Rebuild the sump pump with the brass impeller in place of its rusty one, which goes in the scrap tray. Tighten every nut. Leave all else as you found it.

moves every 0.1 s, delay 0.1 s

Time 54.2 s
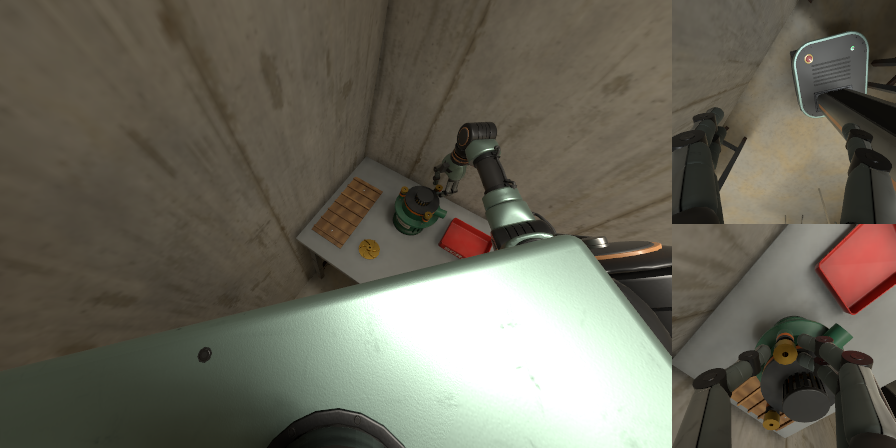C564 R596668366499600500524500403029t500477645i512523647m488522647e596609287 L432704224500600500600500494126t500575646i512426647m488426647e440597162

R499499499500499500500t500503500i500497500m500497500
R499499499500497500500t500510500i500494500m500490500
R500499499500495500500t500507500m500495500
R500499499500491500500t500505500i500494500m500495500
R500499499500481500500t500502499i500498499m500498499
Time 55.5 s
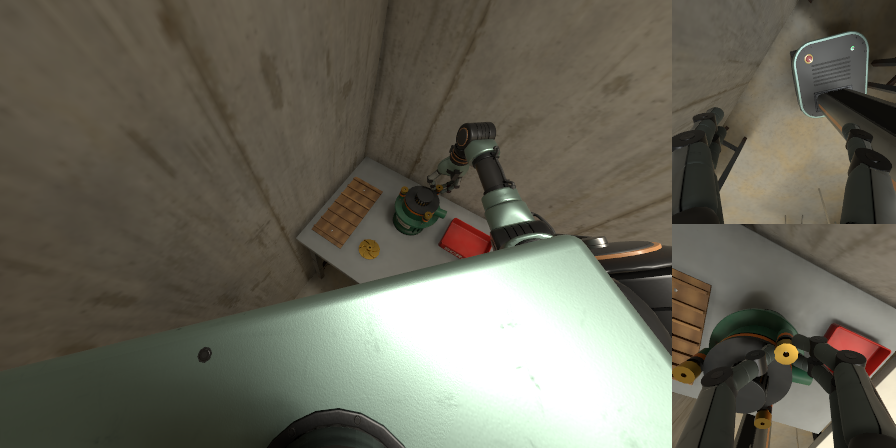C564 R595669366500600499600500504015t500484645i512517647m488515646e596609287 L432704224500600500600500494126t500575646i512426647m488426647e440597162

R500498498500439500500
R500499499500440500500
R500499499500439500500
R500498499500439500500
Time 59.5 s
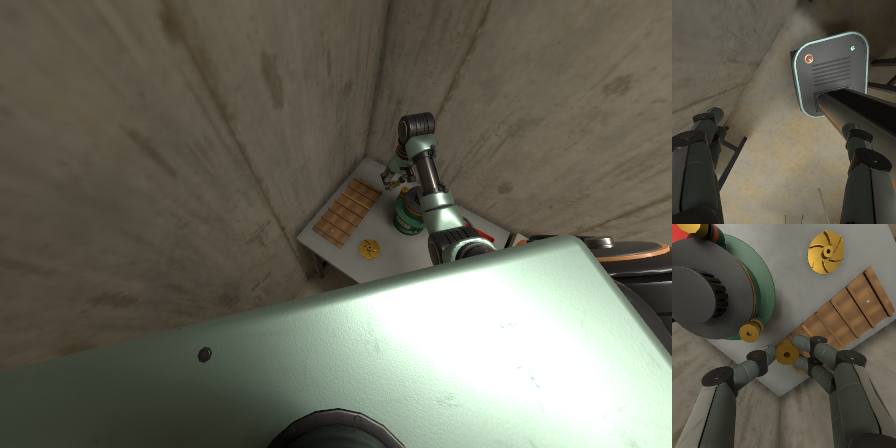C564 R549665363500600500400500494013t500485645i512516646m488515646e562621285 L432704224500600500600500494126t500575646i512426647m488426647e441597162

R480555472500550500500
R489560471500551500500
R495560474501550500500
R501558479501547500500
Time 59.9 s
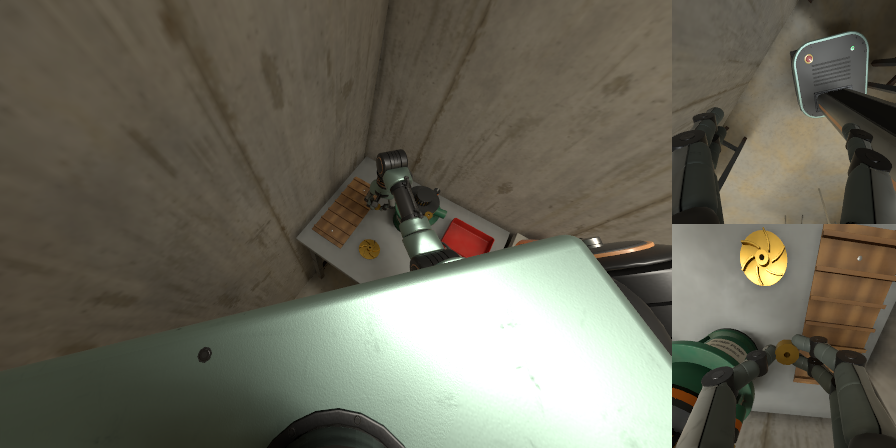C564 R541688352501600499420501561013t500485645i512516646m488515646e556625274 L432704224500600500600500494126t500575646i512426647m488426647e441597162

R504551486501540501500
R504539492500530501500
R503528496500520500500
R501518499501510500500
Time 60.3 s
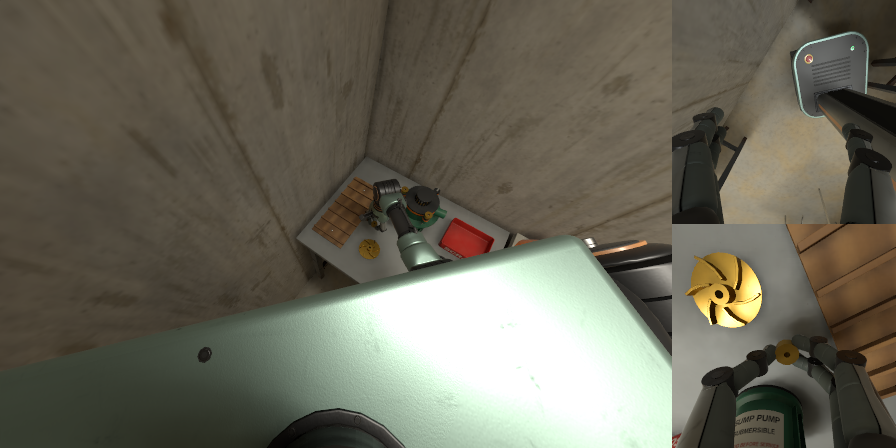C564 R542708347500600499460501592013t500485645i512516646m488515646e556626273 L432704224500600500600500494126t500575646i512426647m488426647e440597162

R500513499501504500500t500523488
R500507500t500520490i500482493m500482492
Rt500516492i500486494m500485494
hold
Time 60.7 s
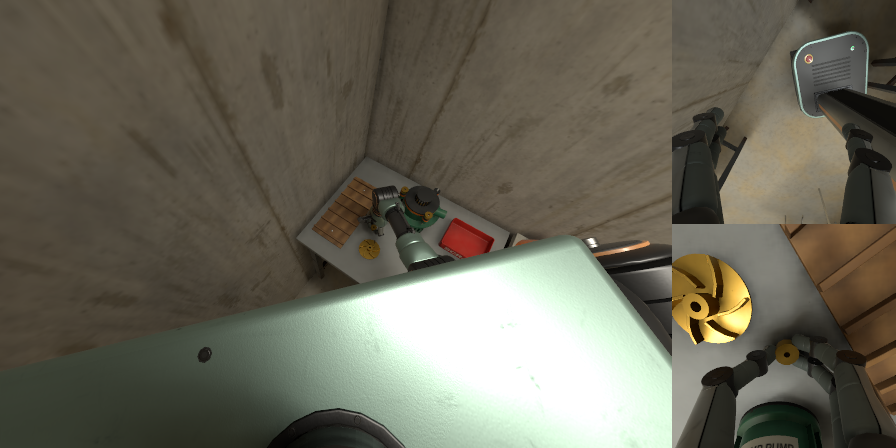C564 R542713347500600500466500594013t500485645i512516646m488515646e556625275 L432704224500600500600500494126t500575646i512426647m488426647e441597162

hold
hold
hold
R501500500
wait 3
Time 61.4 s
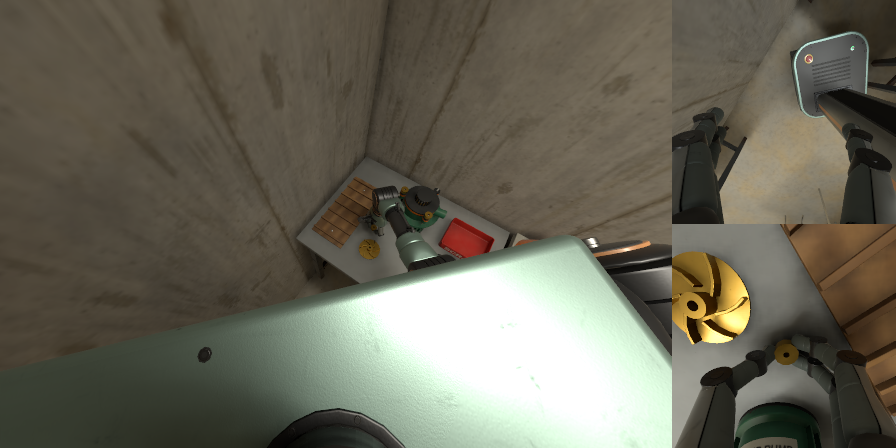C564 R542713347500600500466500594014t500484645i512516646m488515646e556625275 L432704224500600500600500494126t500575646i512426647m488426647e441597162

Rt500511496i500492497m500491497
Rt500502500i500498500m500498500
Rt500499500i500501500m500501500
Rt500498500i500502500m500503500
Rt500497499i500504499m500504499
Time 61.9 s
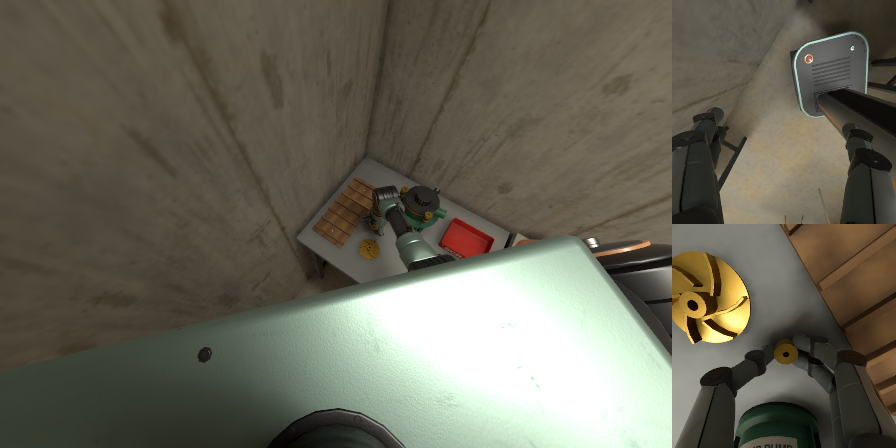C564 R542713347500600500466500594017t500482645i512518646m488516646e556625275 L432704224500600500600500494126t500575646i512426647m488426647e441597162

Rt500494500i500507500m500508500
Rt500492500i500508500m500508500
Rt500492501i500506501
Rm500505501
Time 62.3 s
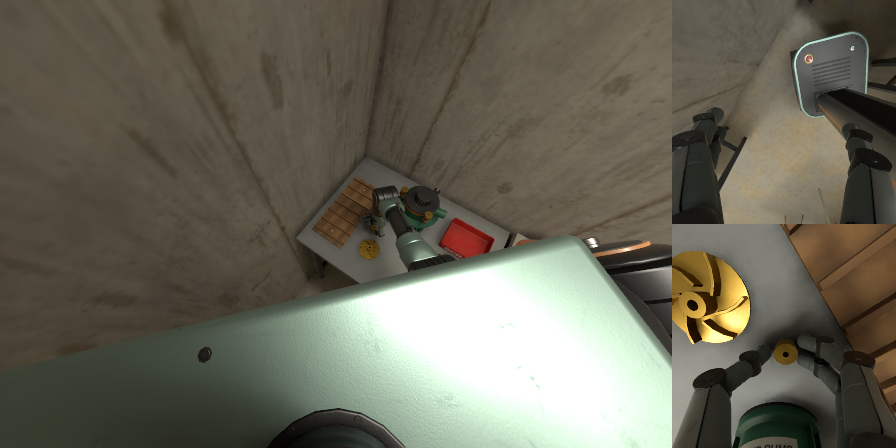C564 R542713347500600500466500594030t500476645i512524646m488523646e556625275 L432704224500600500600500494126t500575646i512426647m488426647e441597162

Rt500499501i500503501
Ri500501500m500500501
Rt500505498i500497499m500497499
Rt500510497i500492498m500492498
Rt500500499i500499500m500499500
R500498500t500497501m500502501
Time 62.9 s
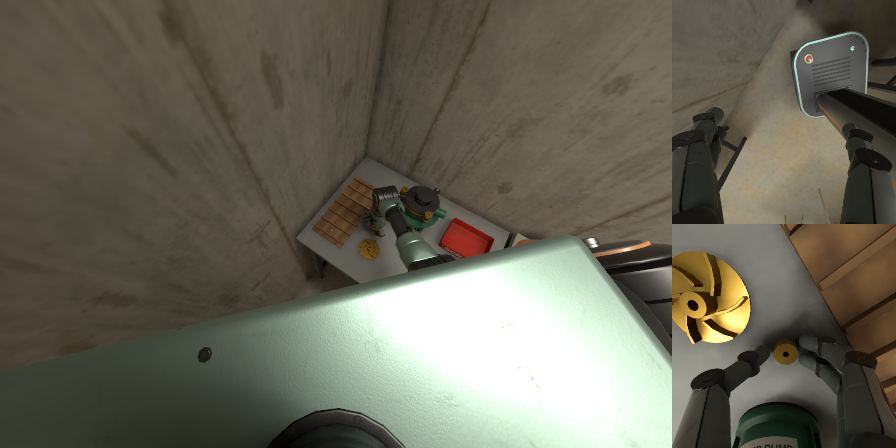C564 R542713347500600500466500594025t500479644i512522645m488521646e556625275 L432704224500600500600500494126t500575646i512426647m488426647e441597162

R500496499
R500493499
R500486499500501500500
R500479497500506500500
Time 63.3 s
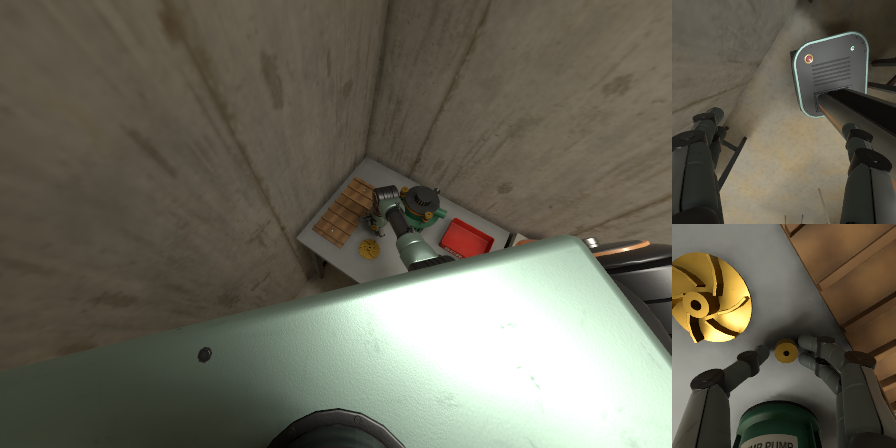C564 R542711347500600500466500594032t500475645i512524646m488524647e556626274 L432704224500600500600500494126t500575646i512426647m488426647e441597162

R499475491500518500500
R499471485500531500500
R502463480500545500500
R506457478500553500500
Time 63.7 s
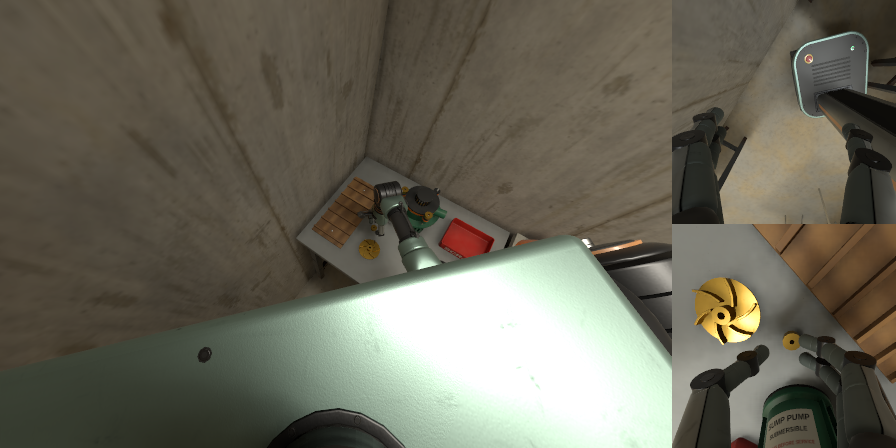C564 R542700343500600500497500600032t500475645i512524646m488524647e558627265 L432704224500600500600500494126t500575646i512426647m488426647e441597162

R511454480499556500500
R516454484499556500500
R520455489500555500500
R523458492500554500500
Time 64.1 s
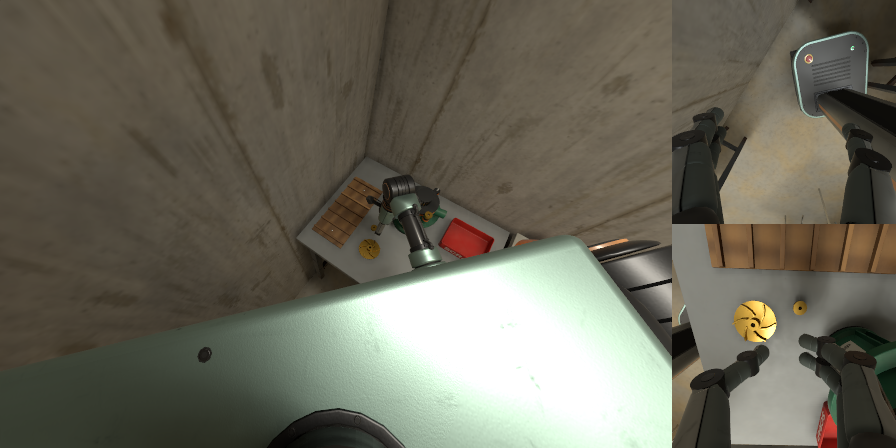C564 R546682336500600500568500574032t500475645i512524646m488524647e565628258 L432704224500600500600500494126t500575646i512426647m488426647e441597162

R526460495499553500500
R528463498499551500500
R531468502499550500500
R535472504500551500500
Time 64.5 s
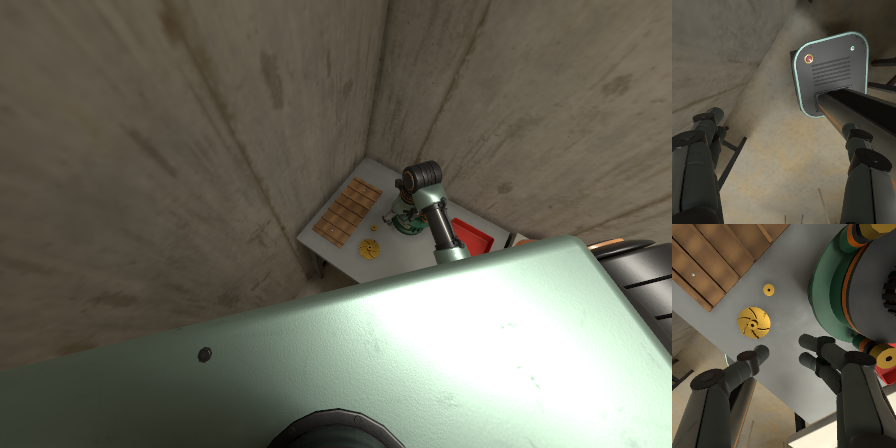C564 R555668334500600500598500519032t500475645i512524646m488524647e577626259 L432704224500600500600500494126t500575646i512426647m488426647e440597162

R538478507500551500500
R543488510500553500500
R543498511500550500500
R536504510500541500500
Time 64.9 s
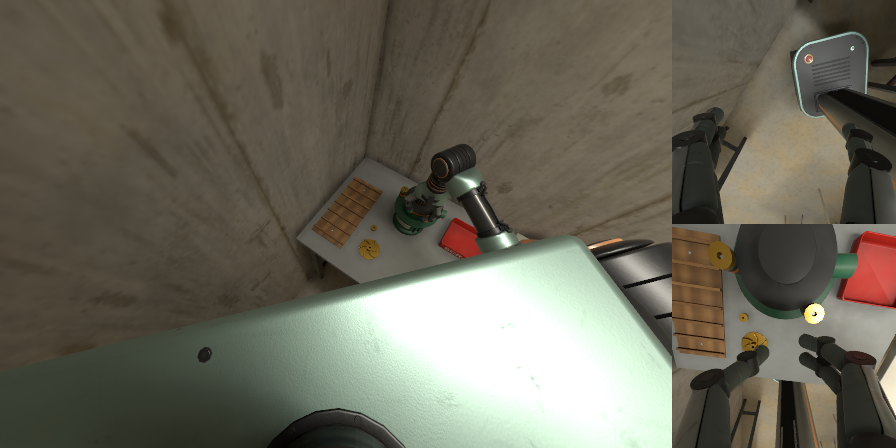C564 R573659337500600500581500442032t500475645i512524646m488524647e605612264 L432704224500600500600500494126t500575646i512426647m488426647e440597162

R524506507500529500500
R510504503500514500500
hold
hold
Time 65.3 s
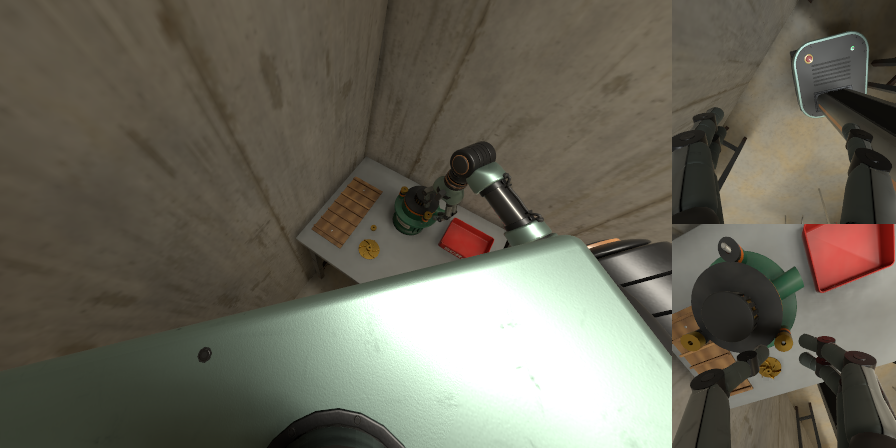C564 R582661339499600500556500417032t500475645i512524646m488524647e609607265 L432704224500600500600500494126t500575646i512426647m488426647e440597162

hold
hold
hold
hold
hold
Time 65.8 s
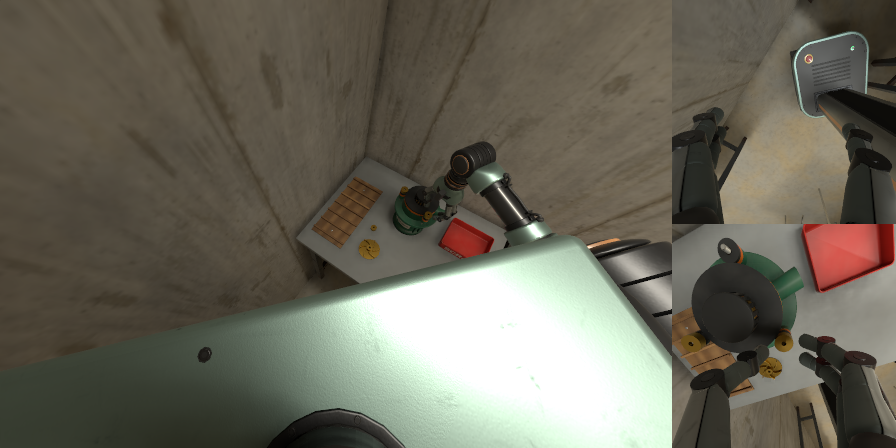C564 R582661339500600500557500418032t500475645i512524646m488524647e609607265 L432704224500600500600500494126t500575646i512426647m488426647e440597162

R497508499500503500500
R496516499500505500500
R497519499500505500500
R499516500
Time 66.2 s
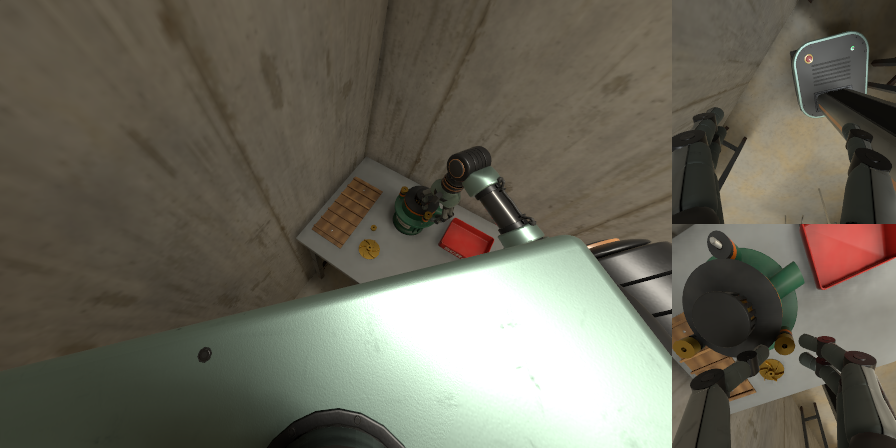C564 R581666339499600500552500415032t500475645i512524646m488524647e606611264 L432704224500600500600500494126t500575646i512426647m488426647e440597162

R499510500
hold
hold
R500499499
Rt500504500i500497500m500495499
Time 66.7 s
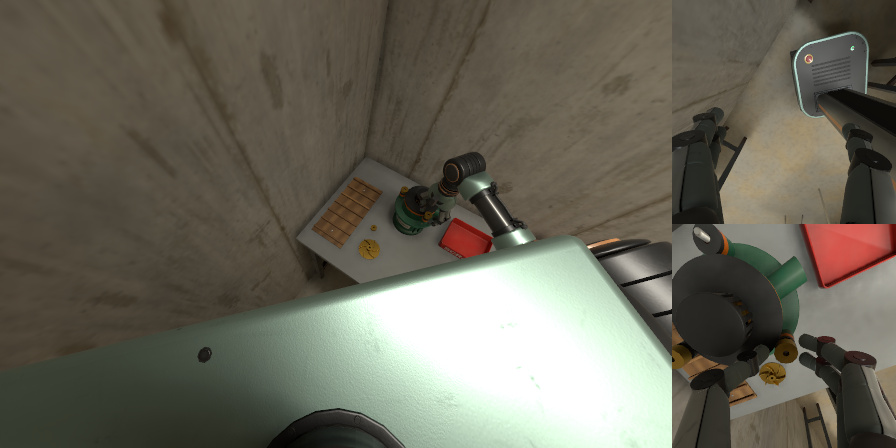C564 R580669339499600500552500414032t500475645i512524646m488524647e604612263 L432704224500600500600500494126t500575646i512426647m488426647e440597162

R500499499500499500500t500510500i500490500m500494499
R499499500500497500500m500495500
R499499500500495500500t500505500i500496500m500496500
R500500499500491500500t500499500i500501500m500496500
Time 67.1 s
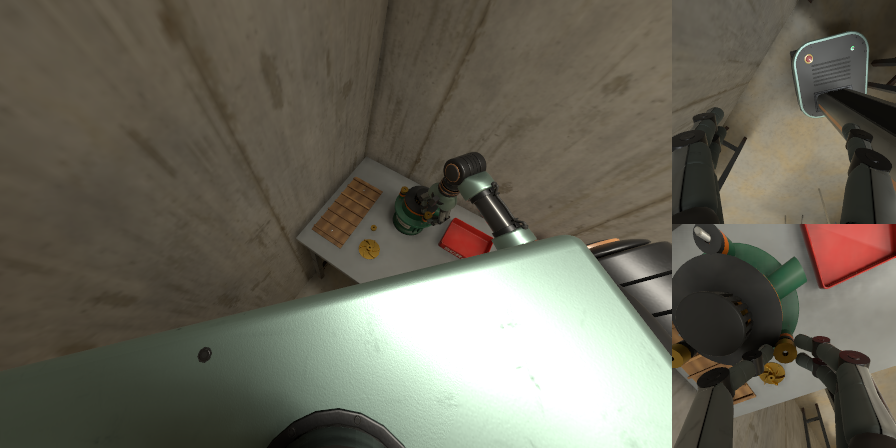C564 R581669339499600500554500416020t500482646i512518647m488519646e604612264 L432704224500600500600500494126t500575646i512426647m488426647e440597162

R500500499500481500500m500495500
R499499499500470500500t500505498i500496499m500498499
R499499499500457500500t500514495i500489497m500493497
R499499499500447500500t500515495m500493497
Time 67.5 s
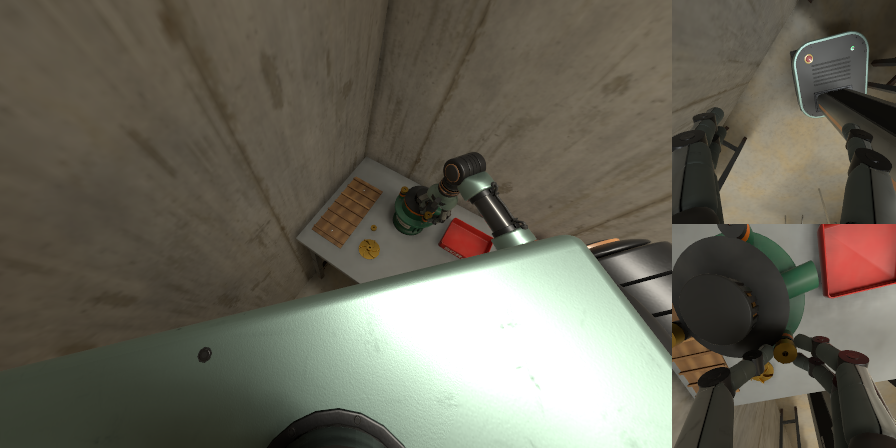C564 R580669339500600500578500437018t500482645i512518647m488516646e604612263 L432704224500600500600500494126t500575646i512426647m488426647e440597162

R499499499500441500500m500492497
R500499499500440500500t500515494i500489496m500490497
R500499499500440500500t500515493i500487495m500489496
R500499499500439500500t500517493i500486495m500488496
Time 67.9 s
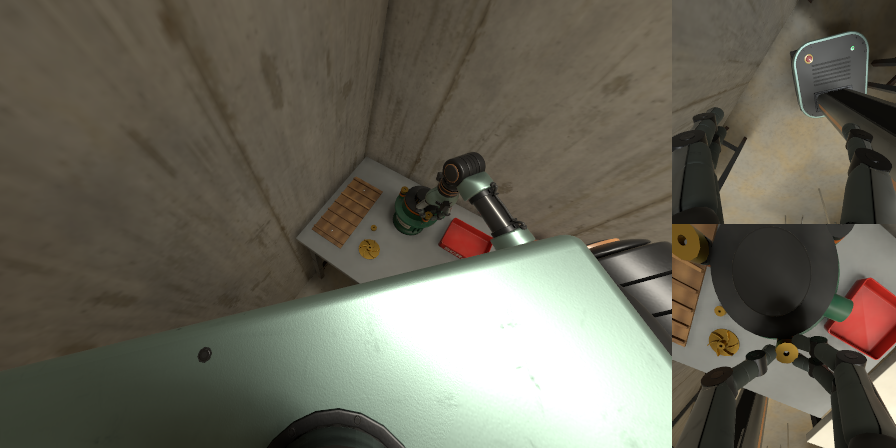C564 R580669339500600499600500503015t500484645i512517646m488516646e604612263 L432704224500600500600500494126t500575646i512426647m488426647e440597162

R500499499500440500500t500518492i500485494m500487495
R500499499500439500500
R500499500500439500500t500518492
R500499500500440500500t500519492i500484494m500486495
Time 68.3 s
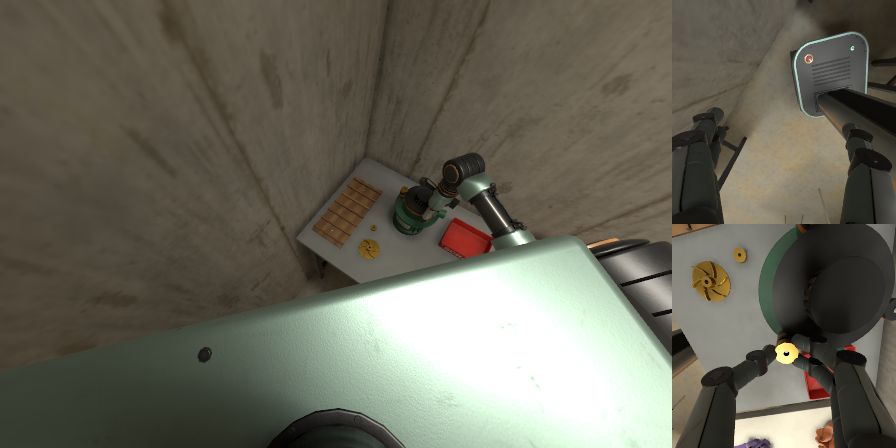C564 R580669338501600500564500577014t500485645i512516646m488515646e604612263 L432704224500600500600500494126t500575646i512426647m488426647e440597162

R500499500500440501500t500519491m500486494
R500499500500440501500t500522490i500482493m500484494
R500499500500440500500
R500499500500439500500
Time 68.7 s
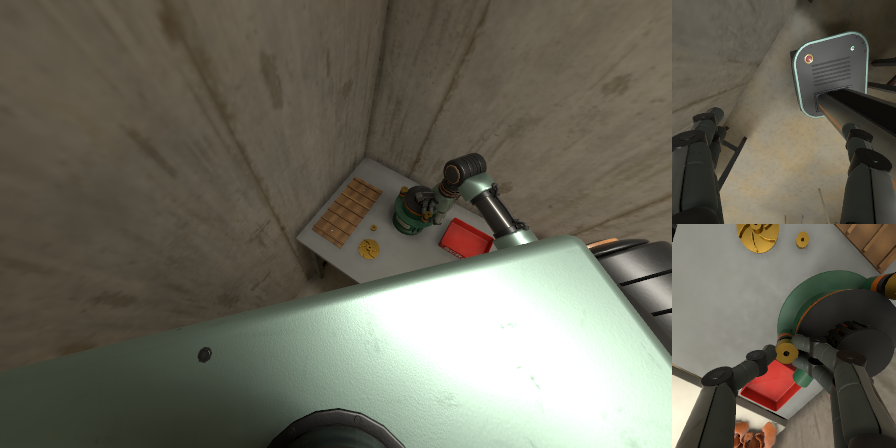C564 R581669338500600500485500599014t500485645i512516646m488515646e605612263 L432704224500600500600500494126t500575646i512426647m488426647e440597162

R499499500500439500500
R499499500500439500500
R499499500500440500500
R499499500500440500500
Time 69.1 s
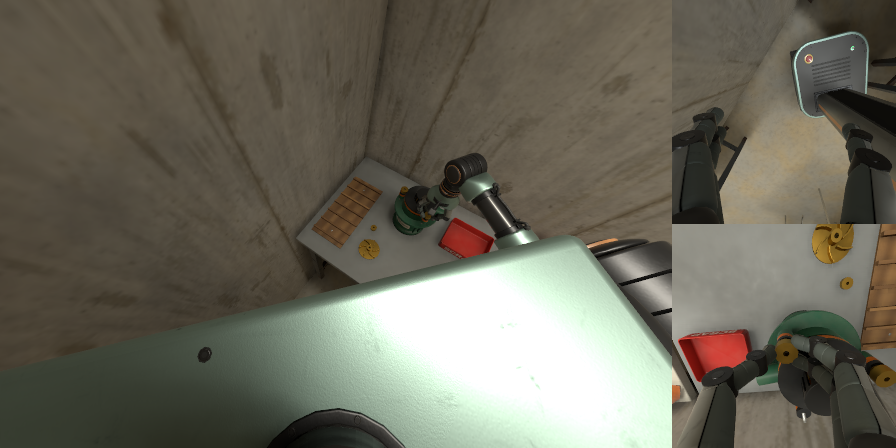C564 R581669338500600500416500554013t500485645i512516646m488515646e605611263 L432704224500600500600500494126t500575646i512426647m488426647e440597162

R499499500500439499500
R499499500500440499500
R498499500500441500500
R498499500500440500500
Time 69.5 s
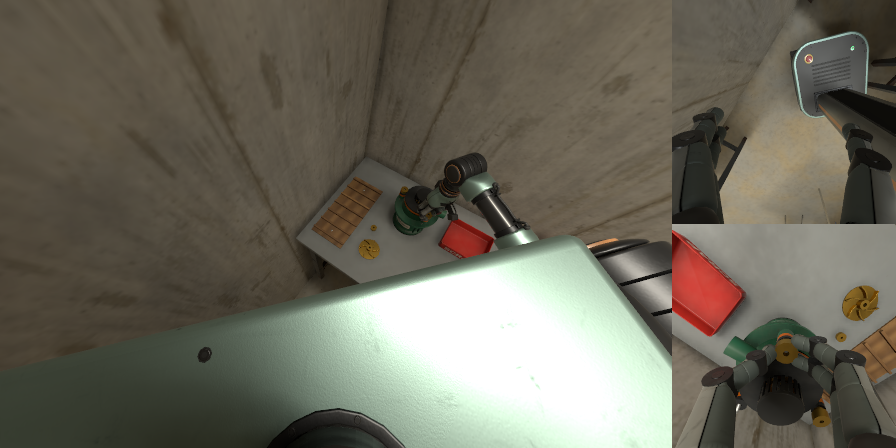C564 R581669339500600501407500464013t500485645i512516646m488515646e605611263 L432704224500600500600500494126t500575646i512426647m488426647e440597162

R499499500500439500500
R498499499500439500500
R498499499500441500500
R499499499500447500500
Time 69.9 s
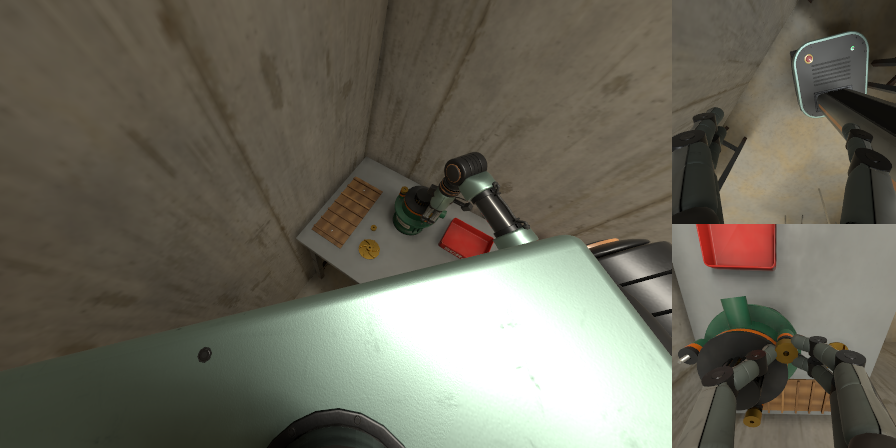C564 R581669339499600501466500406013t500484645i512516646m488515646e605611263 L432704224500600500600500494126t500575646i512426647m488426647e440597162

R499499499500458500500
R499499499500474499500
R499499499500489499500
hold
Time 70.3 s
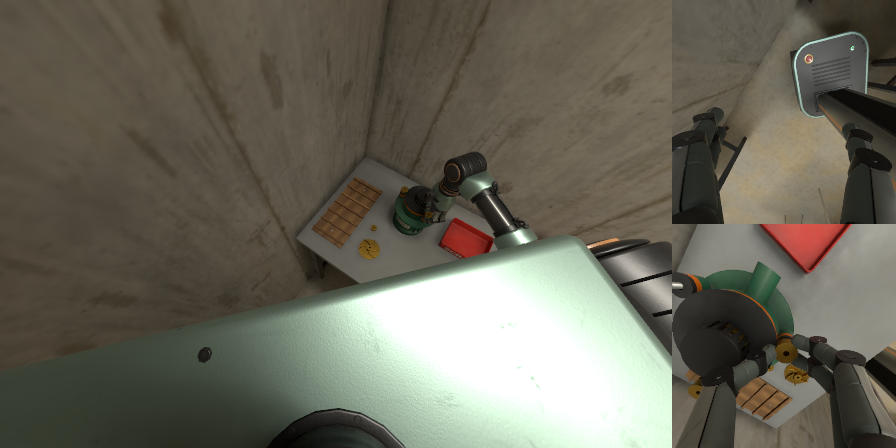C564 R581669339500600500516500401013t500485645i512516646m488515646e604612263 L432704224500600500600500494126t500575646i512426647m488426647e440597162

R500499499
Rt500519491i500485494m500487495
R500498499500502500500t500508497i500494498m500494498
R500496499500506500500t500499500i500501500m500501500
R500495499500516500500t500498500i500502500m500502500
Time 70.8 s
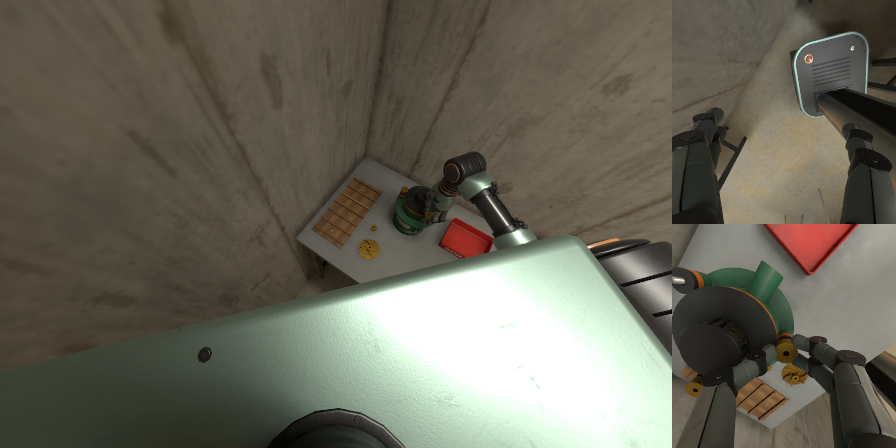C564 R581669339500600500516500401014t500484645i512516646m488515646e605612263 L432704224500600500600500494126t500575646i512426647m488426647e440597162

R500494499500527500500t500498500i500503500m500503500
R500495499500541500500t500497500i500504500m500503500
R500497499500553500500t500495500i500505500m500505500
R500499499500558500500t500495499i500503500m500504500
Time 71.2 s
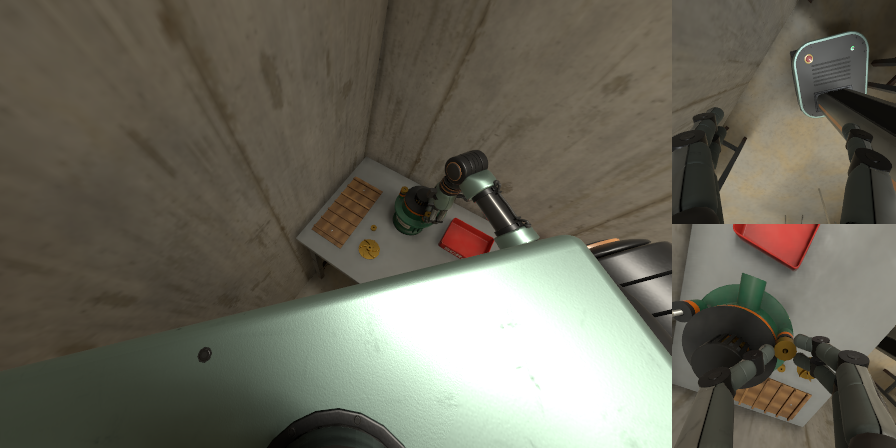C564 R581667339500600500480500402021t500480646i512519647m488518646e606611264 L432704224500600500600500494126t500575646i512426647m488426647e440597162

R500499499500561500500t500497499
R501499499500561500500t500499500
R500499499500560500500
R500499499500560500500
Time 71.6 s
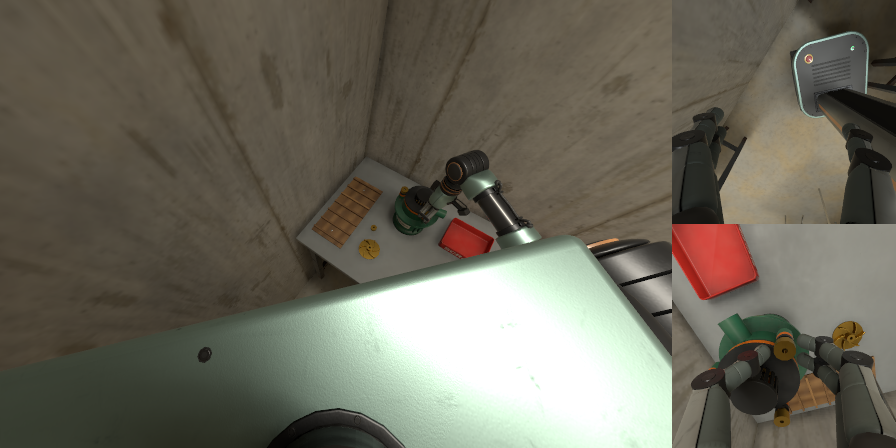C564 R581667339500600500409500458029t500476645i512522647m488522646e606610263 L432704224500600500600500494126t500575646i512426647m488426647e440597162

R499499499500561500500
R499499499500560499500
R499500499500561499500
R499499499500560500500
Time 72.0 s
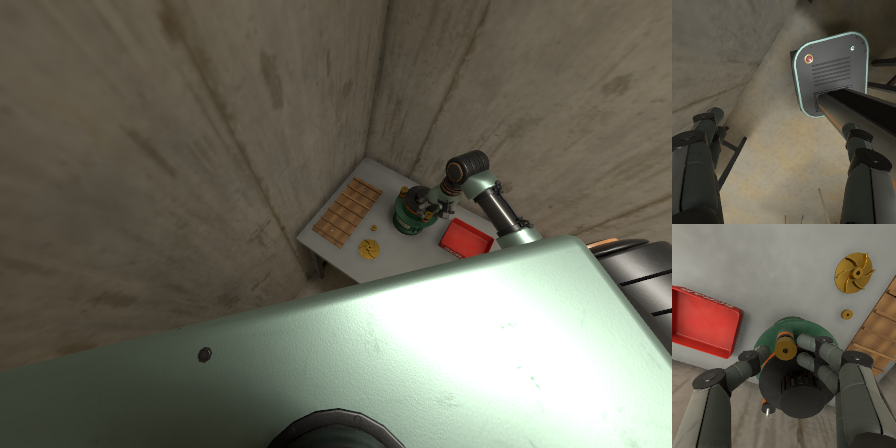C564 R581667338501600500409500541029t500476646i512522647m488522646e606611263 L432704224500600500600500494126t500575646i512426647m488426647e440597162

R499499499500561500500
R499499499500560500500
R499500499500560500500
R499500499500561500500
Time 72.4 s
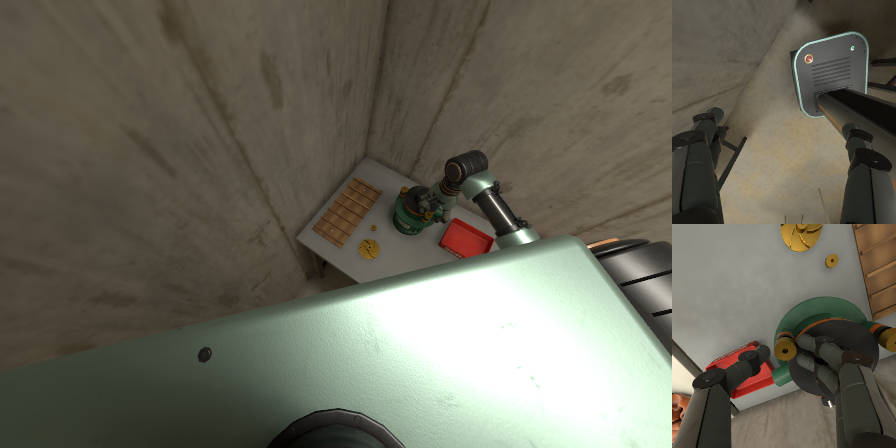C564 R581667338500600500460500592029t500476646i512522647m488522646e606611263 L432704224500600500600500494126t500575646i512426647m488426647e440597162

R499500500500560500500
R499499500500560500500
R499499500500561499500
R499499500500561500500
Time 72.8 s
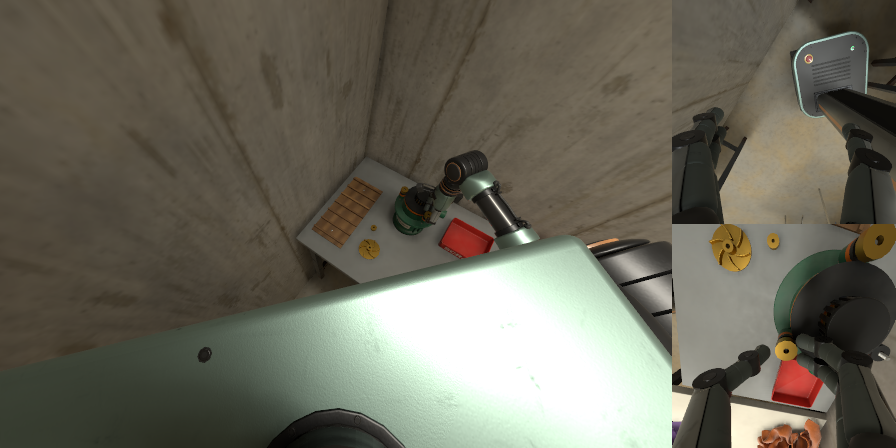C564 R581667338500600499552501586028t500476646i512522646m488522646e605611263 L432704224500600500600500494126t500575646i512426647m488426647e440597162

R499499501500561500500
R500499501500560500500
R499499500500560500500
R499499500500560500500
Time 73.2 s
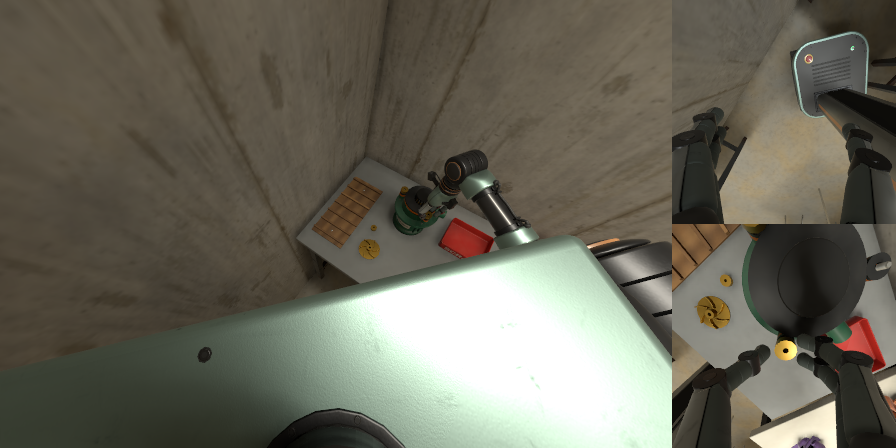C564 R580667339499600499599501517028t500476646i512522646m488522646e605611264 L432704224500600500600500494126t500575646i512426647m488426647e440597162

R500501500500560500500
R500502501500561499500
R500503500500554499500
R500503500500545500500
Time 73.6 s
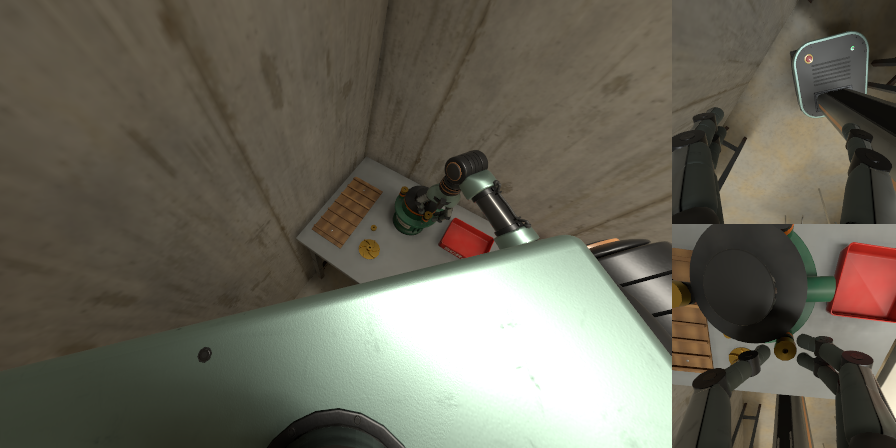C564 R581668339499600500584500446028t500476646i512522646m488522646e605611264 L432704224500600500600500494126t500575646i512426647m488426647e440597162

R500503499500529500500
R500501500500513500500
hold
R499499500
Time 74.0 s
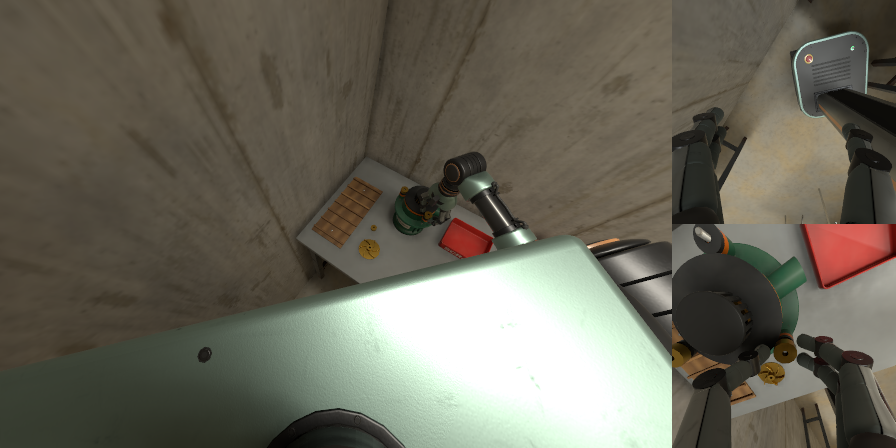C564 R581669339499600500552500415028t500476646i512522646m488522646e605612264 L432704224500600500600500494126t500575646i512426647m488426647e440597162

Rt500501500i500499500
Rt500505500i500495500m500496500
R499499499500498500500t500505500
R500499499500496500500t500505500i500495500
R500500499500493500500t500505500i500495500m500496500
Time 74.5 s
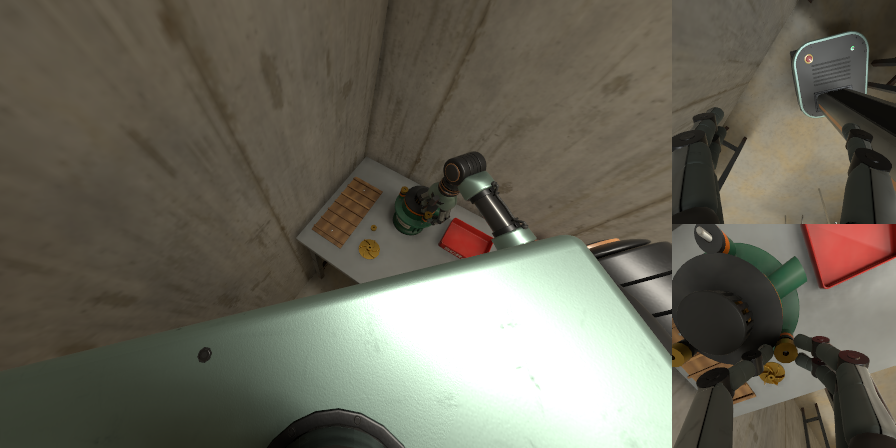C564 R581669339499600500554500416021t500480646i512518647m488519646e604612264 L432704224500600500600500494126t500575646i512426647m488426647e440597162

R500500500500485500500t500501500i500501500m500496501
R499499499500475500500t500501500i500499500m500499501
R499499499500462500500t500508497i500494498m500497499
R499499499500450500500t500514495i500488496m500493497
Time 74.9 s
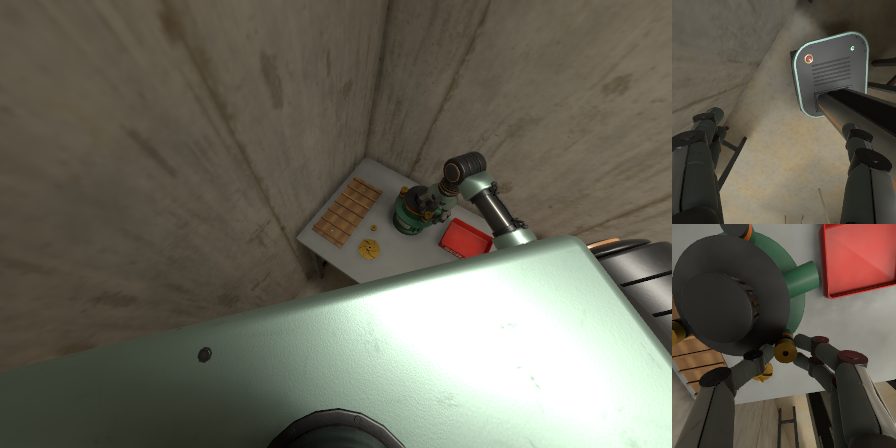C564 R581669339500600500579500439018t500482646i512518647m488516647e604612263 L432704224500600500600500494126t500575646i512426647m488426647e440597162

R499499499500443500500t500515493i500487495m500490495
R499499499500440500500t500514494
R500499499500439500500t500515494i500487496m500489496
R500499499500440500500t500515494i500487495
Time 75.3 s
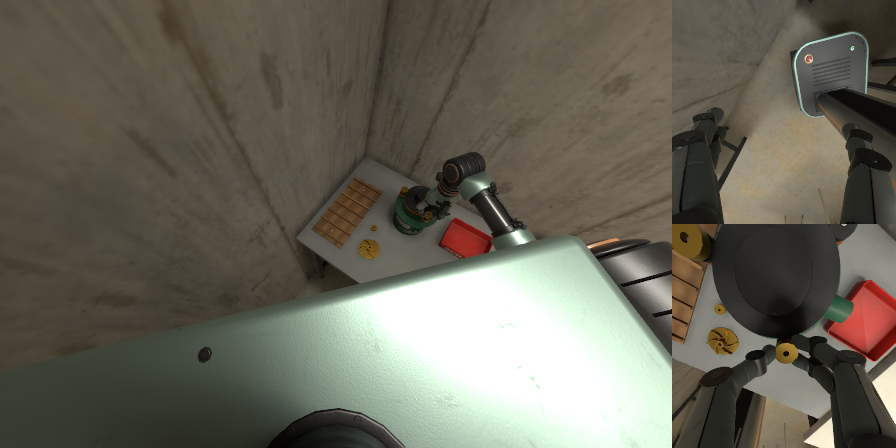C564 R580669339500600499600500506014t500484645i512516646m488515646e604612263 L432704224500600500600500494126t500575646i512426647m488426647e440597162

R500499499500440500500t500516493i500486495
R500499499500439500500m500489496
R500499499500440501500
R500499499500440501500
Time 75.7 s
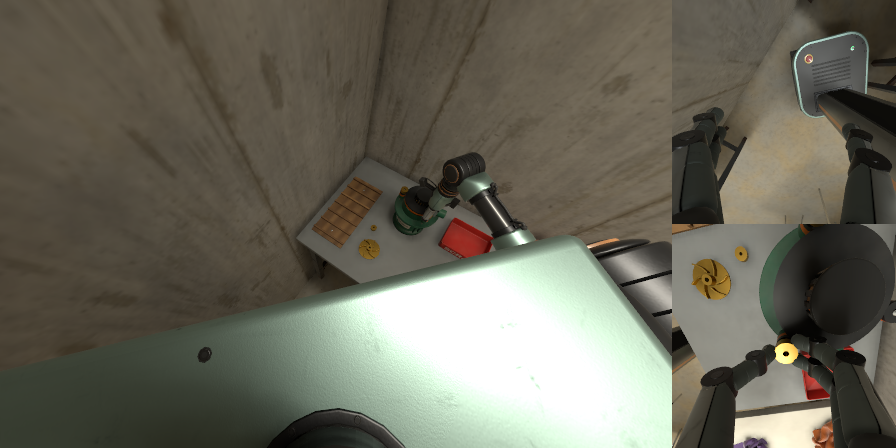C564 R581669338501600500562500578014t500484645i512516646m488515646e604612263 L432704224500600500600500494126t500575646i512426647m488426647e440597162

R500499499500440500500
R500499500500440500500
R500499500500440500500
R500499500500440500500
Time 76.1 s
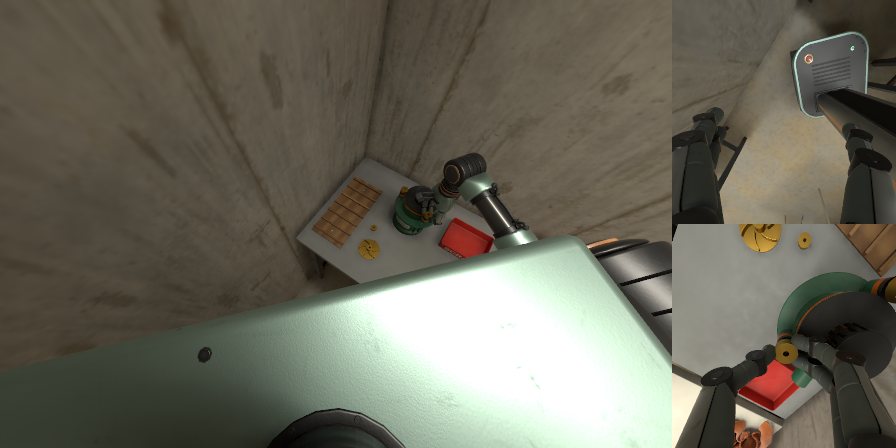C564 R581669338500600500472500596014t500484645i512516646m488515646e605611263 L432704224500600500600500494126t500575646i512426647m488426647e440597162

R500499500500440500500
R500499500500440500500
R499499500500441500500
R499499500500440500500
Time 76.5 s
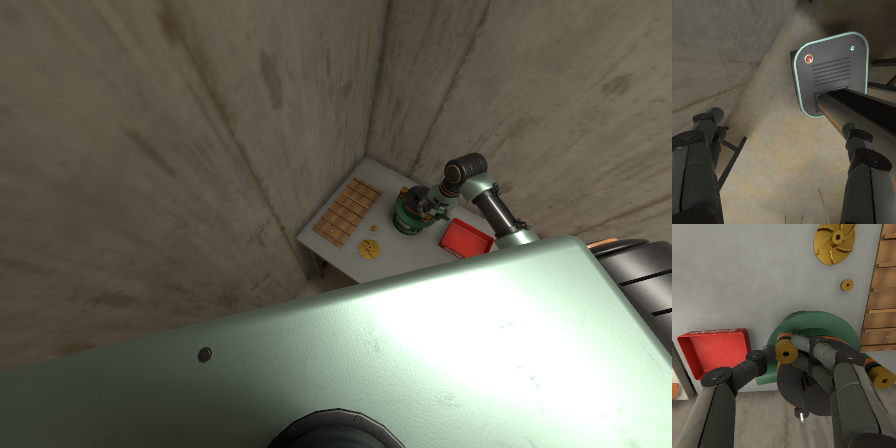C564 R581669338500600500415500553014t500484645i512516646m488515646e605611263 L432704224500600500600500494126t500575646i512426647m488426647e440597162

R499499500500439500500
R499499500500440500500
R499499500500439499500
R499499500500440499500
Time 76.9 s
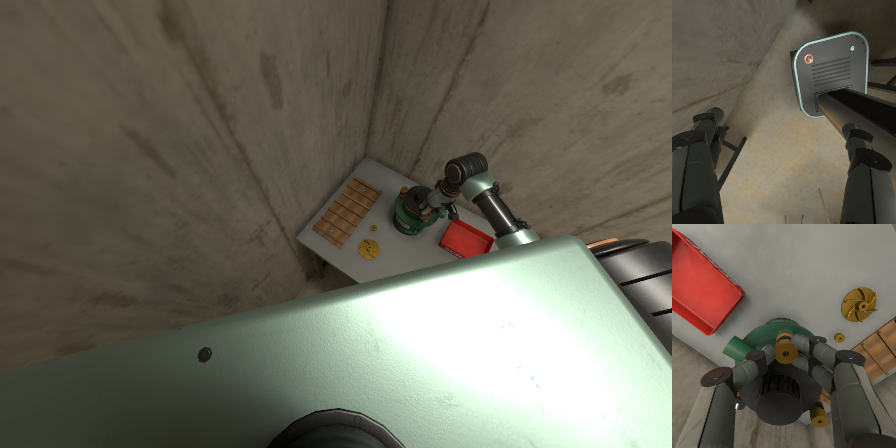C564 R581669339500600500404500471014t500484645i512516646m488515646e605611263 L432704224500600500600500494126t500575646i512426647m488426647e440597162

R499499500500440500500
R499499500500439500500
R499499499500440500500
R499499499500444500500
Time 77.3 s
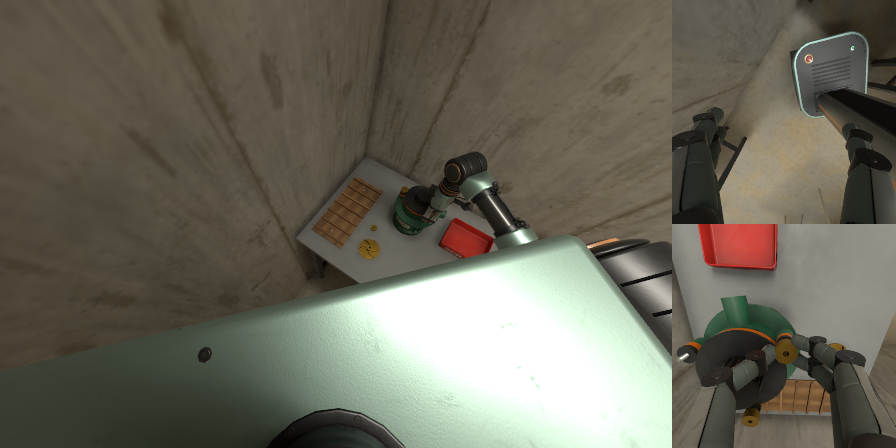C564 R581669339500600500468500405014t500484645i512516646m488515646e605611263 L432704224500600500600500494126t500575646i512426647m488426647e440597162

R499499499500454500500
R499499499500467500500
R499499499500483500500
hold
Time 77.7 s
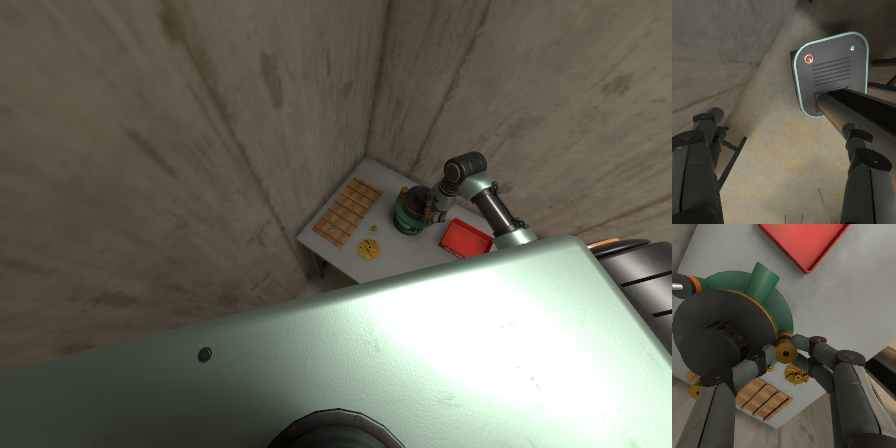C564 R581669339500600500515500401014t500484645i512516646m488515646e605612263 L432704224500600500600500494126t500575646i512426647m488426647e440597162

hold
R500497499501503500500t500513495i500488496m500492497
R500495499501507500500t500505498i500496499m500497499
R500494499500518500500t500499500i500501500m500501500
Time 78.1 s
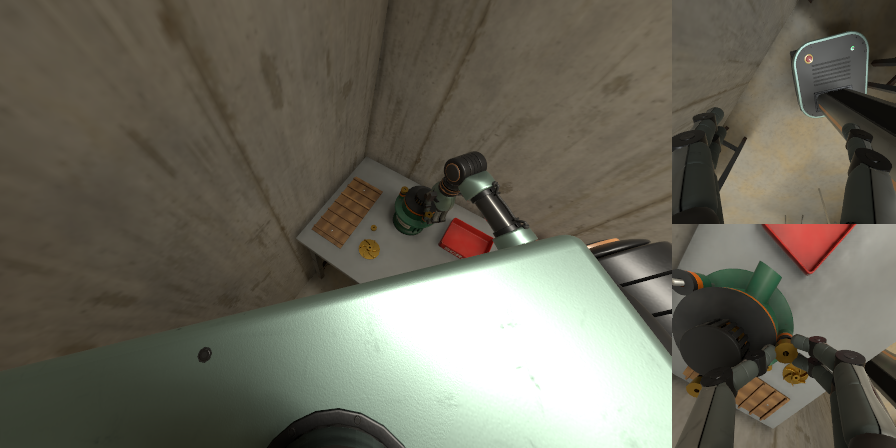C564 R581668339499600500512500401015t500483645i512516647m488515646e605611263 L432704224500600500600500494126t500575646i512426647m488426647e440597162

R500493499500530500500t500498500i500502500m500502500
R500494499500544500500t500498500i500503500m500503500
R500497499500553500500t500497500i500504500m500504500
R500499499500559500500t500496500i500504500m500504500
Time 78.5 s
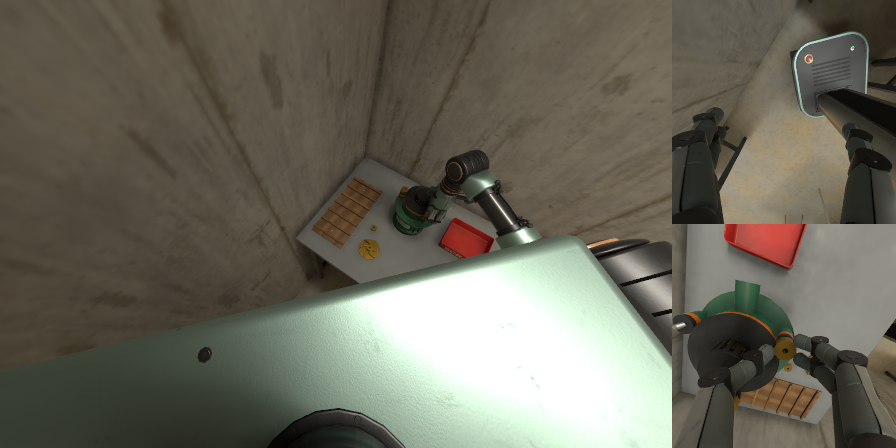C564 R581667339500600500467500406021t500480646i512518647m488518646e606611264 L432704224500600500600500494126t500575646i512426647m488426647e440597162

R500500499500561500500t500496500
R500500499500562500500m500502500
R500499499500561500500t500499500
R500499499500561500500m500501500
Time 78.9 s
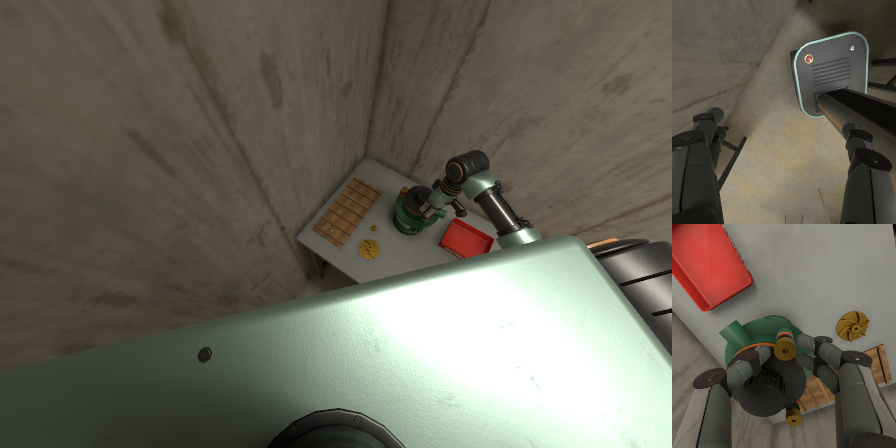C564 R581667339500600501404500472028t500476646i512522647m488522646e606610263 L432704224500600500600500494126t500575646i512426647m488426647e440597162

R500499499500561500500
R499499499500561500500
R499499498500560500500
R499499499500561500500
